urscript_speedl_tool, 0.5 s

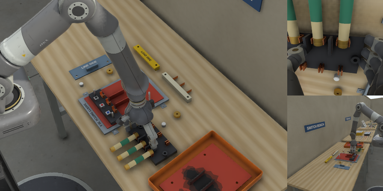R -54 1400 1014, 7 99 -10, -55 13 82, 118, tips 0 -72 177, 30 68 178, 0 69 178, -30 70 178. Base. Camera 2293, -3 75 66, 100 4 0

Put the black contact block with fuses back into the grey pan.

speedl(in_tool([-0.032, 0.057, -0.135, 0.00, 0.00, 0.00]), a=5)
rq_move(82)
set_thumb([0.000, 0.000, 0.000])
set_index([0.000, 0.000, 0.000])
set_middle([0.000, 0.000, 0.000])
set_ring([0.000, 0.000, 0.000])
set_base([0.000, 0.000, 0.000])
